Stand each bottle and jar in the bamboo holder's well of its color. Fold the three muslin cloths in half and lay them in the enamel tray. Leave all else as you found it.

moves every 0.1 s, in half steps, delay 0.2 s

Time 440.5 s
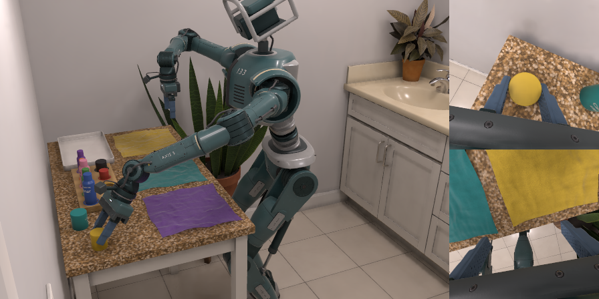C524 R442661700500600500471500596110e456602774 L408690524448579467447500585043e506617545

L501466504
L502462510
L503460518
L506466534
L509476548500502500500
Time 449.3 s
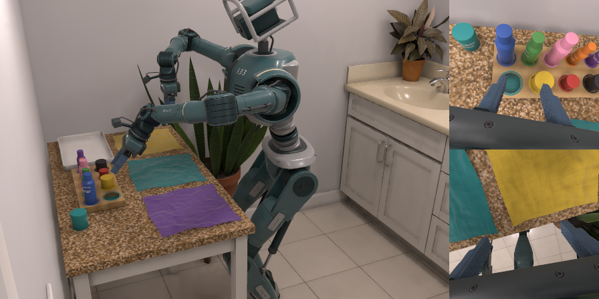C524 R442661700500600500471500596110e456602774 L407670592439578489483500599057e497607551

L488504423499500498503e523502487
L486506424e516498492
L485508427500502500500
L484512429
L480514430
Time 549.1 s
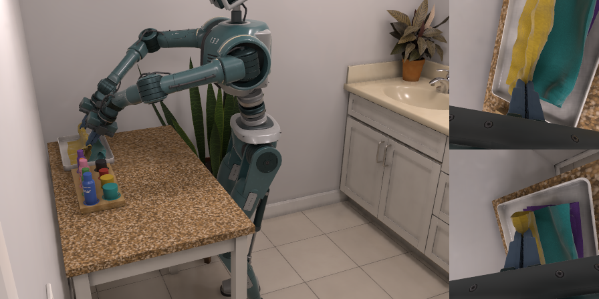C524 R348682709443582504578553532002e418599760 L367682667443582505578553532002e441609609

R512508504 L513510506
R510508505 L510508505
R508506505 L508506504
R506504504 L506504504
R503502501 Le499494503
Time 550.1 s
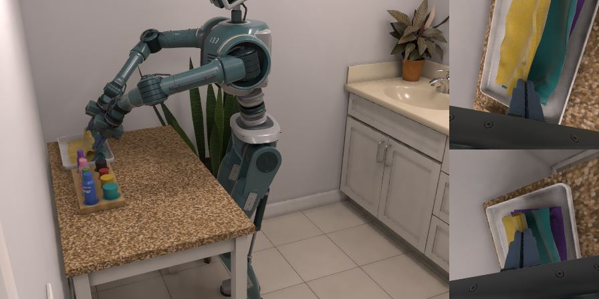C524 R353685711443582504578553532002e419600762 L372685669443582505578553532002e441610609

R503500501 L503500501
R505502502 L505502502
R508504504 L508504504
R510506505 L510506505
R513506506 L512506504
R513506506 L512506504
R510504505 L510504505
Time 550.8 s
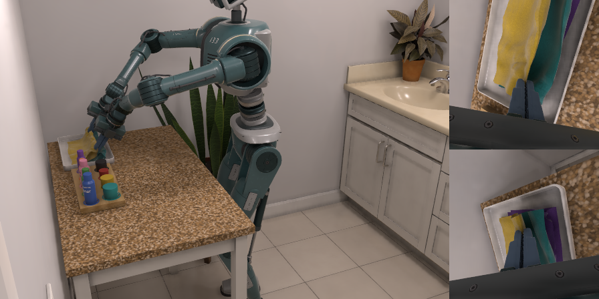C524 R355686712443582504578553532002e419601763 L374686670443582505578553532002e441611609

R506504504 L508504504
R503502501
hold
hold
hold
hold
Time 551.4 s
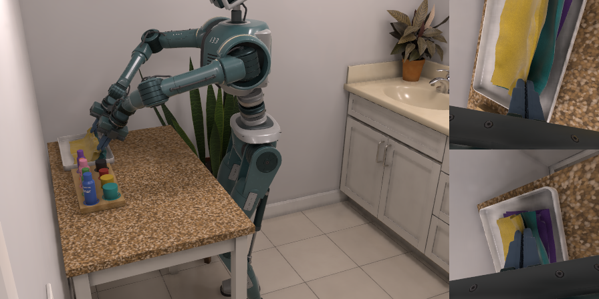C524 R357687712443582504578553532002e420601765 L376687671443582505578553532002e442611609

R500500500500500500520 L500500500498500501520
hold
hold
hold
hold
hold
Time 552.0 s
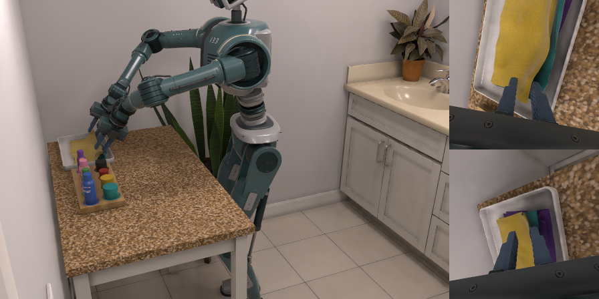C524 R357687713443582504578553532022e420601765 L376687671443582504578553532022e442611609

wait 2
R501498502 L502498499
R501496504 L504496499
R504492505 L506492500
R508488504 L509488501
R512486504 L510484503
R514482503 L512482504
R517478504 L517480504
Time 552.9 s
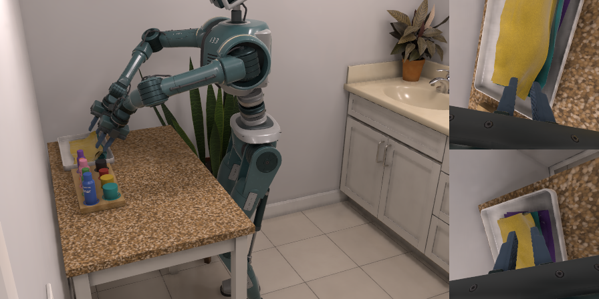C524 R358686713443582504578553532022e420600766 L377686671443582504578553532022e442611608

R517476504 L518478504
R521476505 L519474506
R522472507502500499504 L522472507502500499504
R524470508501498497500 L524468508501500497500e499478492
R526468507502498493510 L526468505502498495508e498476494
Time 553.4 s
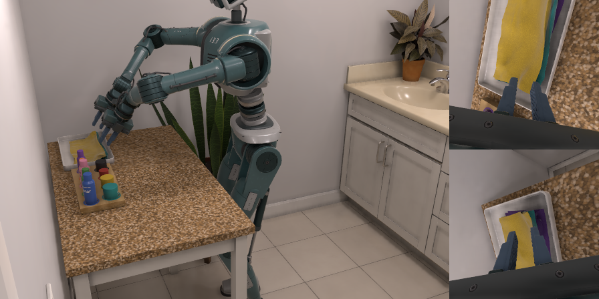C524 R363680714443582504578553532022e422596771 L381680672443582504578553532022e442608606

R528468507501500491500 L526468507503498490500e498474494
R531470508502500489511 L531470508502498489510
R534470511503498484500 L533468509503500486500
R537470512504498482515 L538470509504498482515
R538474511505498479500e508470510 L540474509505498479500
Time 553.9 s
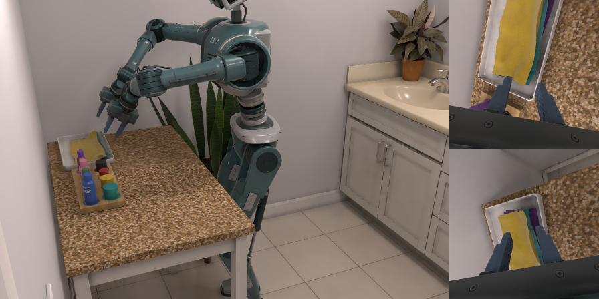C524 R370672716448585505581548533042e424591776 L389671674447585505581548534043e441602603

R540478510505498479518 L542478510504498477518
R543478512504498477500 L544480509504498477500
R545480513504498477518 L545480511504500477518
R544484514506500476500 L544482509504500477500
R543486512506500476515 L544486509504498477515
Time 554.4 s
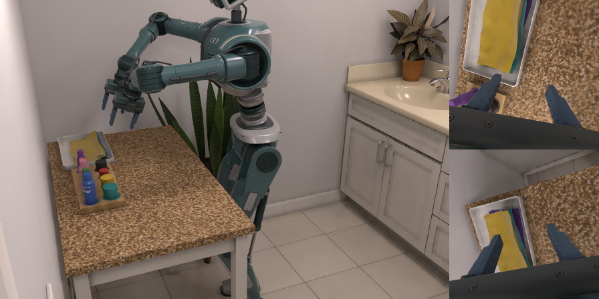C524 R380664719464593507588531536071e427584780 L399665676464593508588531536071e442598602

R542488510504500477500 L544488509505498479500
R542488510503500480510 L544490509503500480510
R541490512503500484500 L544490509504500482500e500496500
R540492510503500486505 L541492508503500486505e500496500
R538494509502500489500 L537492507502500489500e500496500
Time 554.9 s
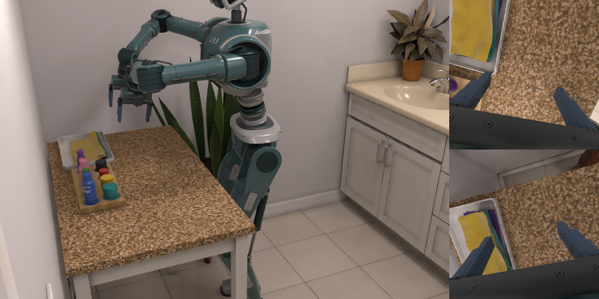C524 R392661722484598511592511538103e429582782 L411661679483598511592512538103e442597601

R535494508501500491500 L537494507501500491500
R533494509502500493500 L533494509502500493500
R531496508 L533496507
R527496505501500497500 L527496505501500497500
R526496505 L523498504
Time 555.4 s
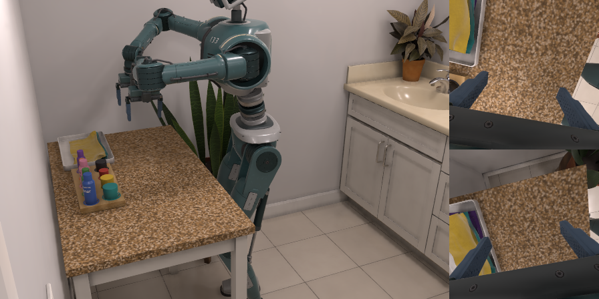C524 R402659725493599512593502538108e431581785 L422659681493599513593502538108e442596600

R519498506 L519498506
R514498503 L515498505
R511500502 L510498503
R507500502 L507500502
R503500501
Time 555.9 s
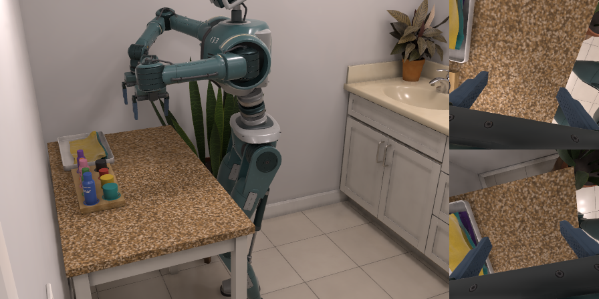C524 R408658726494599513593501538108e433581787 L428658682494599513593501538108e442596600

hold
hold
hold
hold
hold
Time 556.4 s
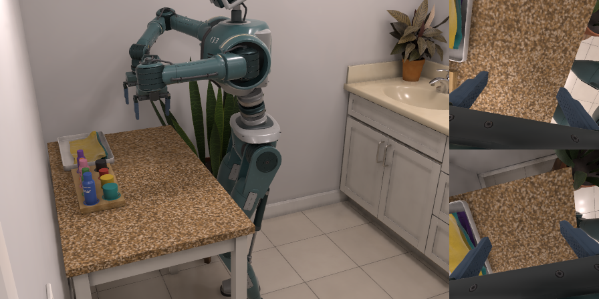C524 R409658726494599513593500538108e433581788 L428658682494599513593501538108e442596600

hold
hold
hold
hold
hold
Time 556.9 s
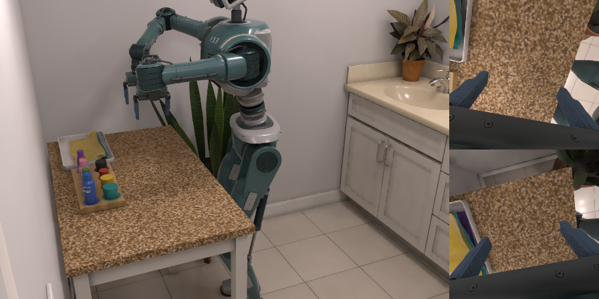C524 R409658726494599513593500538108e433581788 L428658682494599513593500538108e442596600

done
